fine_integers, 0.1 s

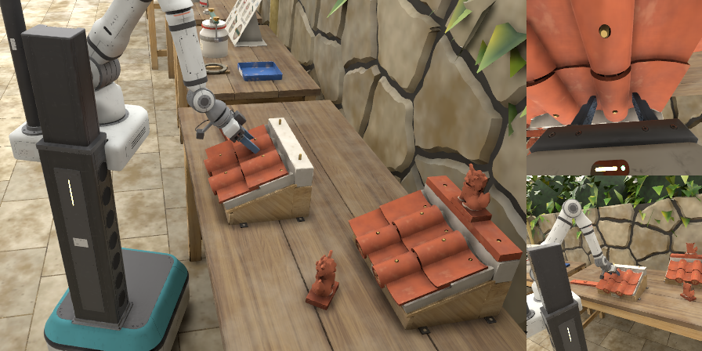R 20 -502 141, 25 -66 -71, 93 36 -1, 64. Base. Camera -1342 -700 880, 84 10 -53, 14 -99 4
2036,-50238,14131,13755,20130,-5804,6424,0,0,0

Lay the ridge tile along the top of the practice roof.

2110,-49377,16303,13698,20197,-5696,6424,4,-1,0
